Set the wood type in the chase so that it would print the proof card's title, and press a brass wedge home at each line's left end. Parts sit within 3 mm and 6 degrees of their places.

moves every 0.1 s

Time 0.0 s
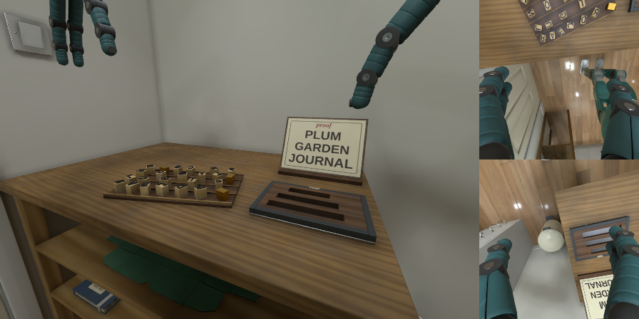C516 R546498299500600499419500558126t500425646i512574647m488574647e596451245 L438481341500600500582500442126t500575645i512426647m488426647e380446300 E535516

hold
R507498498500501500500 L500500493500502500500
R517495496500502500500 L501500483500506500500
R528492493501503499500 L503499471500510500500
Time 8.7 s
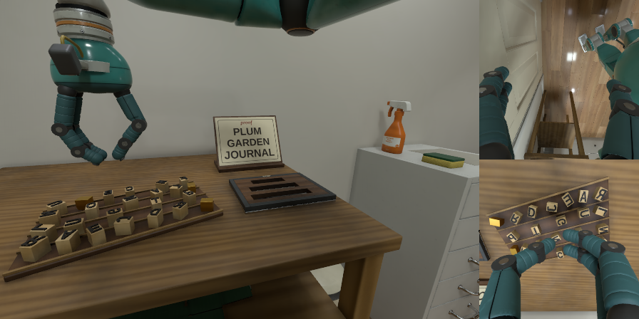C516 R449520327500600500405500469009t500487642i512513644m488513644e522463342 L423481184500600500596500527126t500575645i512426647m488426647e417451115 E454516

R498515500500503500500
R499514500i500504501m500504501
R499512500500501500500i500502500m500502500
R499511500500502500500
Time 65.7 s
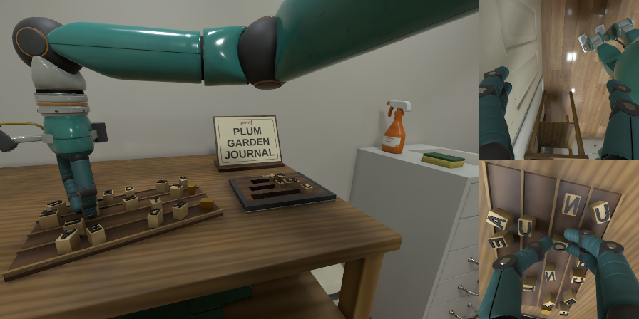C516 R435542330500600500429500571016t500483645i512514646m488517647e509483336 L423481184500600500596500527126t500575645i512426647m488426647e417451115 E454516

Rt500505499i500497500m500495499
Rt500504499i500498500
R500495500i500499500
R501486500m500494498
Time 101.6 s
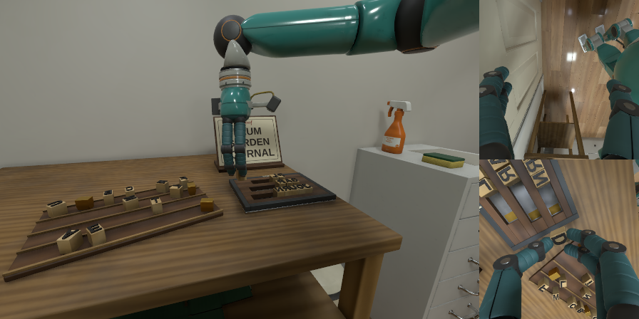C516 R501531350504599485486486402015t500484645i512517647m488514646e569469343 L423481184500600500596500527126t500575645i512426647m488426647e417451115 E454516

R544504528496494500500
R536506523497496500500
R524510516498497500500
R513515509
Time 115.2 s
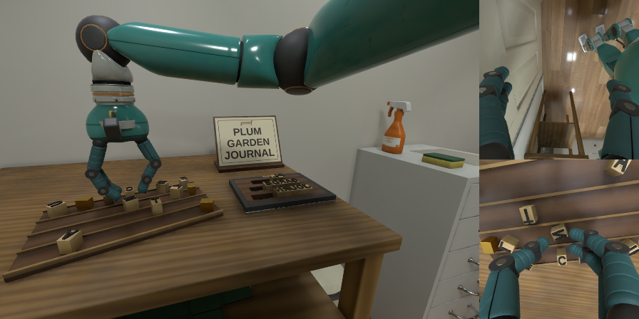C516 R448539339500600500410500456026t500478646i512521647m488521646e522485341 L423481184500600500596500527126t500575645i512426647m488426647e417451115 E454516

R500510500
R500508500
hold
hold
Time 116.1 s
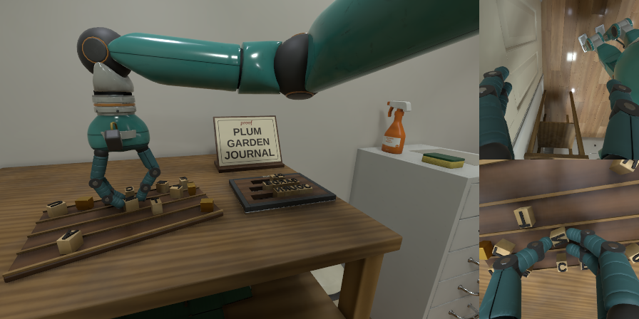C516 R448542339500600501410500456017t500482646i512517647m488516646e522487341 L423481184500600500596500527126t500575645i512426647m488426647e417451115 E454516

Rt500504498i500496498m500499499
Rm500499499
Rt500505498i500495498m500497499
Rm500498500
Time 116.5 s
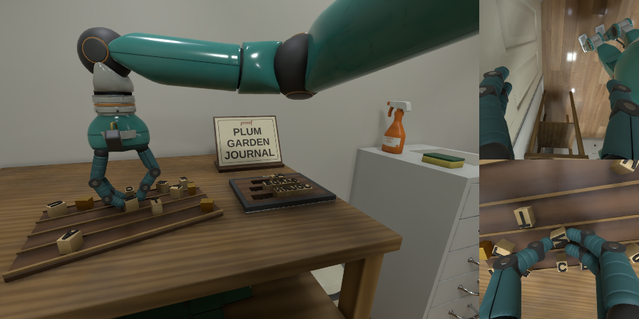C516 R448542339500600501410501456015t500484645i512517647m488515646e522487341 L423481184500600500596500527126t500575645i512426647m488426647e417451115 E454516

R500495500t500504499
R501486501
R505479502499498500500
R511477503499495500500
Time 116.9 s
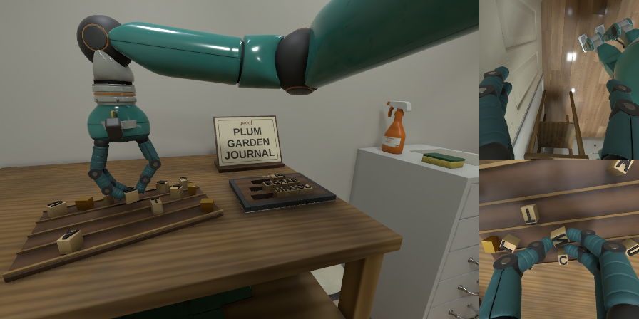C516 R449537339500600500411500455014t500484645i512517647m488514646e523485341 L423481184500600500596500527126t500575645i512426647m488426647e417451115 E454516

R521481507498490500500
R535489511497486499500e533489510
R546496515496480499500
R552498517495472500500
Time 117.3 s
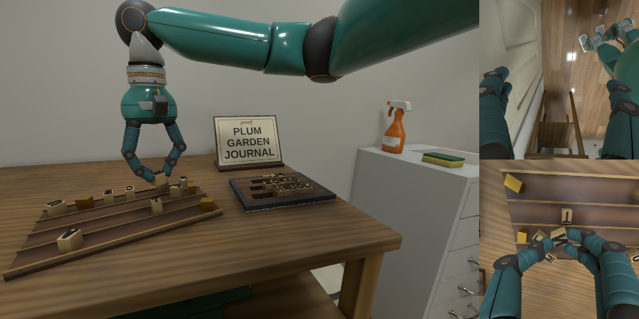C516 R463531344501600496422499437014t500484645i512517647m488514646e537480345 L423481184500600500596500527126t500575645i512426647m488426647e416451115 E454516

R555499518493466500500
R556501518492463501500
R556502518492465502500
R556502518494469502500
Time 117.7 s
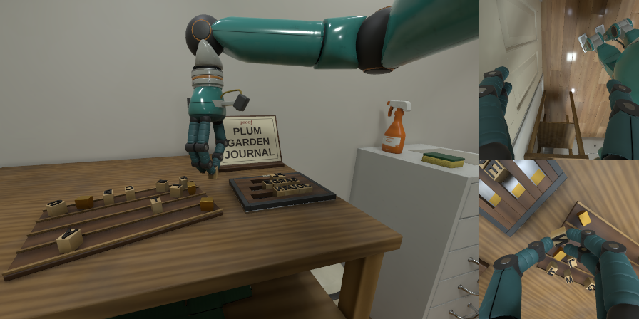C516 R488531351503599486464488408014t500484645i512517647m488514646e559476345 L423481184500600500596500527126t500575645i512426647m488426647e416451115 E454516

R550504516495476502500
R541506513496484501500
R529511509498490500500
R515514505499494500500
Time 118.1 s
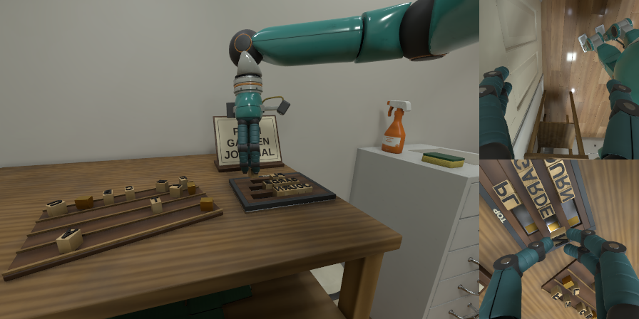C516 R506533357505598482490482402014t500484645i512517647m488514646e573472342 L423481184500600500596500527126t500575645i512426647m488426647e416451115 E454516

R506513502
hold
hold
hold
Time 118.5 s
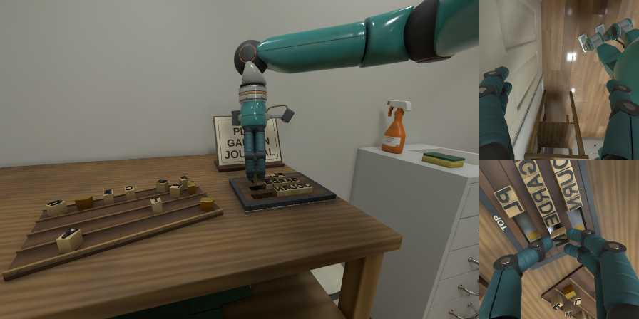C516 R508537357505598481492482402014t500484645i512517647m488514646e574473342 L423481184500600500596500527126t500575645i512426647m488426647e416451115 E454516

R500504501500502499500
R501508502499504499500
R501508502499504499500
R500506501
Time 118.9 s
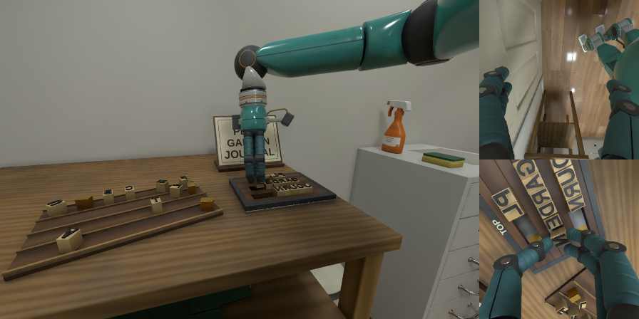C516 R508539358506598480487481403014t500484645i512517647m488514646e573474342 L423481184500600500596500527126t500575645i512426647m488426647e416451115 E454516

R499504501500500500500
R499502502
R500501501504500501500
R502501499508500502500
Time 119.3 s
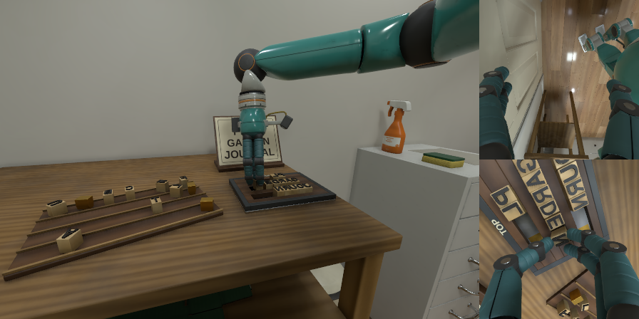C516 R508540358505598482488483402014t500484645i512518647m488514646e573474342 L423481184500600500596500527126t500575645i512426647m488426647e416451115 E454516

R503501498509500503500
R503502498509500503500
R504503499508500502500
R504502499506500502500i500493498
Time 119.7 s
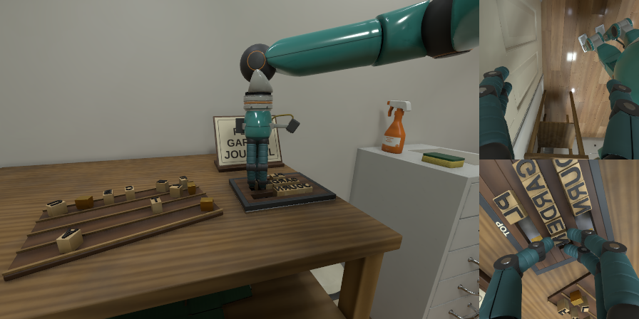C516 R509541358502600495488496401014t500484645i512518647m488514646e579471340 L423481184500600500596500527126t500575645i512426647m488426647e416451116 E454516

R502501499503500501500e504492498
hold
R500500500
hold
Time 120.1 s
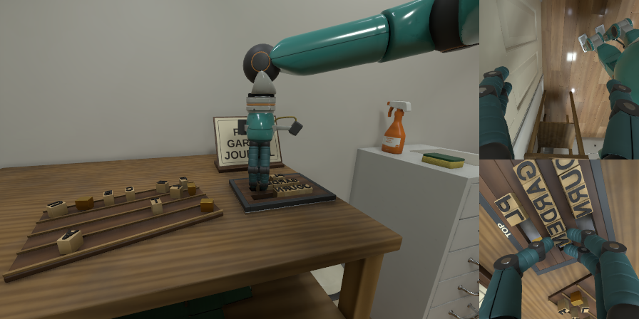C516 R510542358501600498488498401014t500484645i512518647m488514646e580469339 L423481184500600500596500527126t500575645i512426647m488426647e417451115 E454516

hold
hold
Rt500501500i500497499
Rt500501500i500499500
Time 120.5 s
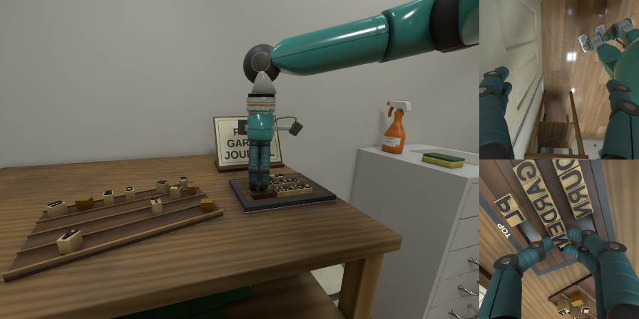C516 R510542358501600498488498401015t500484645i512518647m488514646e580469339 L423481184500600500596500527126t500575645i512426647m488426647e417451115 E454516

Rt500499500i500502500m500502500
Rt500497500i500503500m500503500
Rt500496500i500504500m500505500
hold
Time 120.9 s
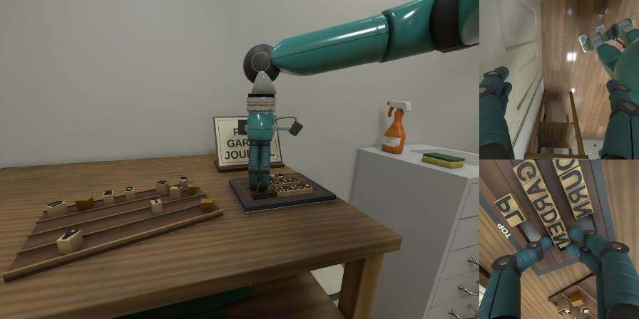C516 R510542358501600498488498401021t500481646i512521647m488517646e580469339 L423481184500600500596500527126t500575645i512426647m488426647e417451115 E454516

Rt500497500i500501500m500504501
Ri500499500
Rm500502501
Rt500499500
R499495499m500501500
R499486499
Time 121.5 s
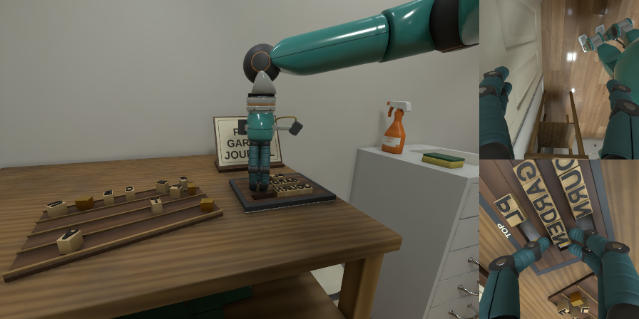C516 R509541358501600498488498401025t500478646i512521647m488520647e580469339 L423481184500600500596500527126t500575645i512426647m488426647e417451115 E454516

R495479496501499500500
R488478492501498500500
R476483484500496500500
R464490475499494500500
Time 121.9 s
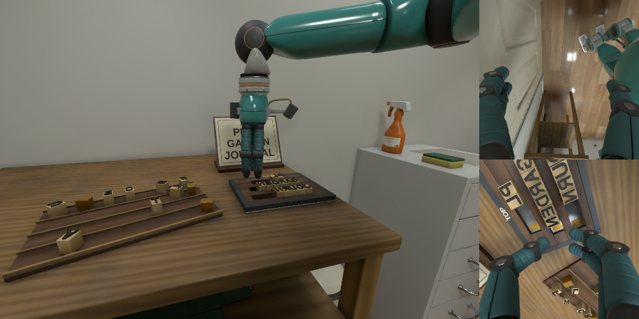C516 R504533354501600499491499400026t500478646i512521647m488521647e576469341 L423481184500600500596500527126t500575645i512426647m488426647e417451115 E454516

R455494469500492500500
R451496466501490500500
R449497464500488500500
R449498464500486500500
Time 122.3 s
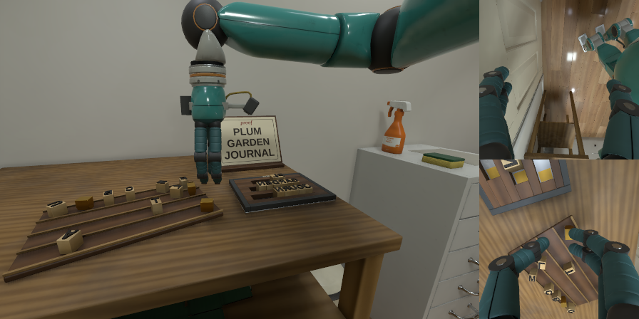C516 R483531339501600499506499400026t500478646i512521647m488521647e557478345 L423481184500600500596501527126t500575645i512426647m488426647e417451115 E454516

R450498465500486501500
R450498465500486501500
R450499465501488500500e443505493
R450500465501490500500
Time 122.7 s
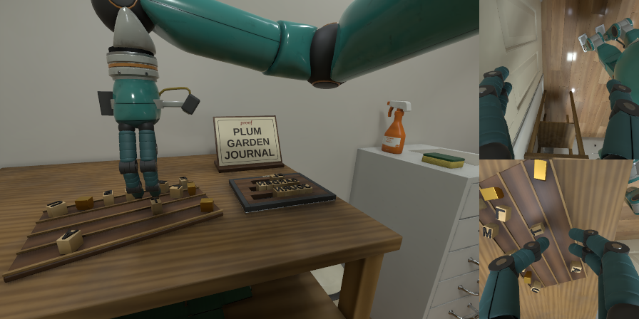C516 R461530324501600500526500404026t500478646i512521647m488521647e532482344 L423481184499600500596501527126t500575645i512426647m488426647e417451115 E454516

R455501468500492501500
R464504474500494501500
R475509482
R486514490500499500500
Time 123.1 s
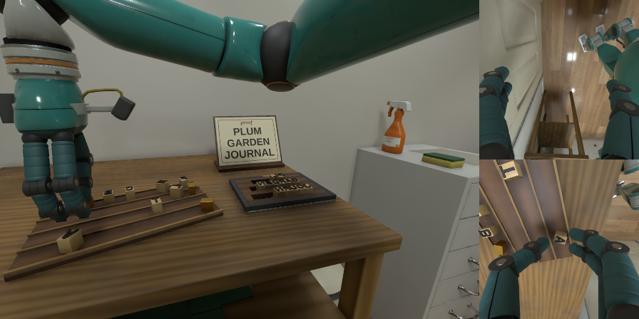C516 R445532313501600500535500406026t500478646i512521647m488521647e514484338 L423481184500600500596501527126t500575645i512426647m488426647e417451115 E454516

R494513497500499500500
hold
hold
R501500500
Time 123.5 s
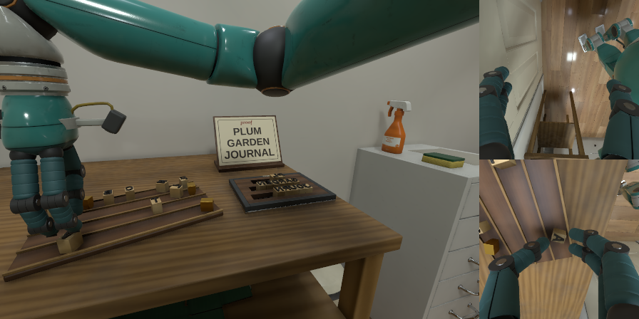C516 R443535312501600500536500407026t500478646i512521647m488521647e512486337 L423481184500600500596500527126t500575645i512426647m488426647e417451115 E454516

hold
R500503500
R500507501500501500500
R500510501
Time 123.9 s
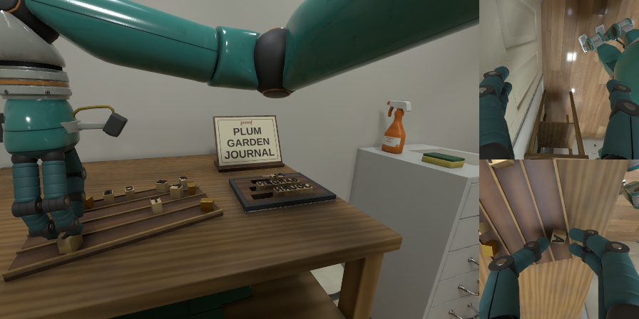C516 R443537312501600500535500406026t500478646i512521647m488521647e513487337 L423481184500600500596500527126t500575645i512426647m488426647e417451115 E454516

R500511501
R500510500
R500509500
R500506500
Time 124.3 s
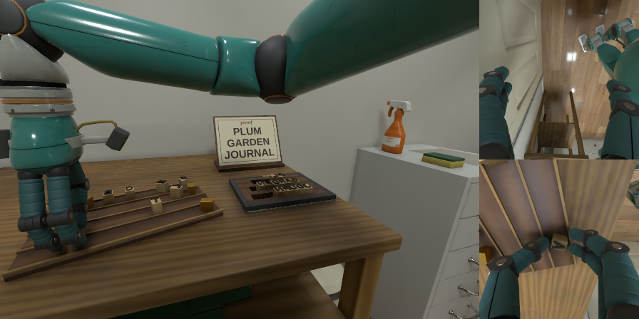C516 R444541312501600500535500406026t500478646i512521647m488521647e513489336 L423481184500600500596500527126t500575645i512426647m488426647e417451115 E454516

hold
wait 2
Rt500505500i500494500m500495500
hold
Rt500505500m500495500
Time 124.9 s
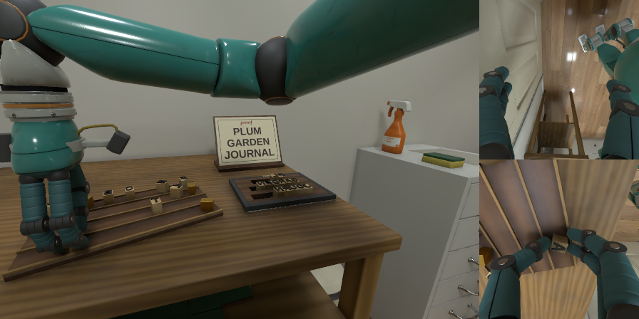C516 R444542312501600500535500406019t500481646i512517647m488518647e513489336 L423481184500600500596500527126t500575645i512426647m488426647e417451115 E454516

Rt500503499i500497499m500498499
Rt500504498i500497498m500497498
Rt500504498
Rt500504499i500497499m500495499
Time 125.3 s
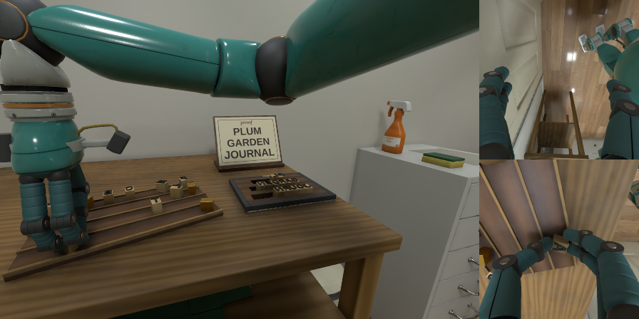C516 R444542312501600500535500406015t500483645i512513645m488517646e513489336 L423481184500600500596500527126t500575645i512426647m488426647e417451115 E454516

hold
R501495500
R501486500500501500500
R504479503500505501500
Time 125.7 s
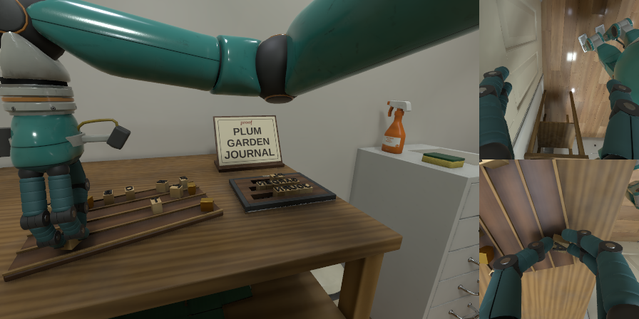C516 R444539312501600500534500406014t500484645i512512645m488517647e513488337 L423481184500600500596500527126t500575645i512426647m488426647e417451115 E454516

R510477505500511501500
R521482510501519500500
R533489517502529501500
R541496521502538501500
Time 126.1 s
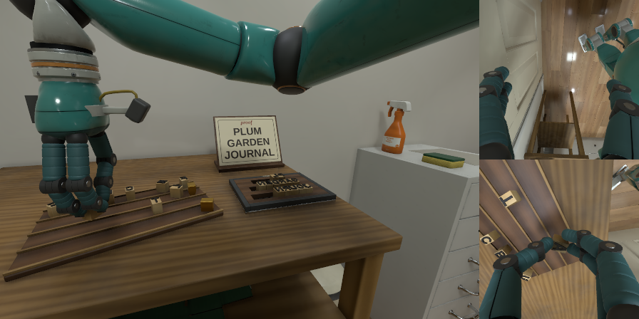C516 R453531317499600502506502400014t500484645i512511645m488517647e522485341 L423481184500600500596500527126t500575645i512426647m488426647e417451115 E454516

R542498521502545502500
R539499519502550503500e543496509
R535500517501551504500
R532500516501551504500
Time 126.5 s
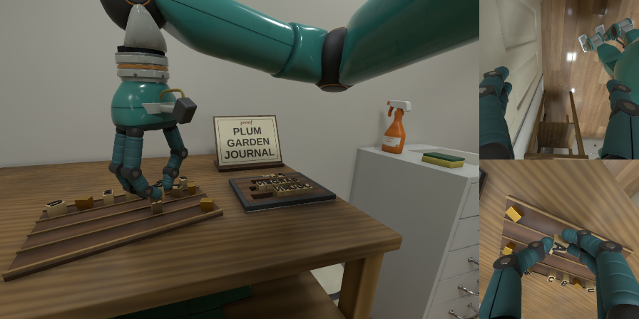C516 R470531325498600506439504421014t500484645i512511645m488517647e541484345 L423481184500600500596500527126t500575645i512426647m488426647e417451115 E454516

R530500516502551504500
R530500515502551505500
R530500515501552506500
R532501516501552507500
